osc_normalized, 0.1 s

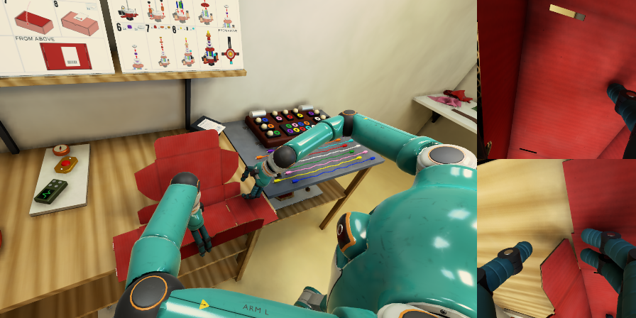R 507 -107 42, 42 8 -91, -77 56 -30, 50, tips 0 -34 145, 12 33 147, -12 33 146. L 501 162 25, -10 -6 -99, 98 -19 -9, 109, tips 0 63 146, 12 -63 147, -12 -63 147. Base. Camera 237 421 701, 39 -64 -66, -76 -63 15

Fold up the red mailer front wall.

[0.025, 0.073, -0.001, 0.011, 0.003, -0.012, 0.20, 0.000, 0.000, 0.000, 0.000, 0.000, 0.000, 0.000, 0.000, 0.000, 0.000, 0.000, 0.000, 0.000, 0.000, 0.000, -0.85, 0.000, 0.000, 0.000, 0.000, 0.000, 0.000, 0.000, 0.000, 0.000, 0.000, 0.000, 0.000]
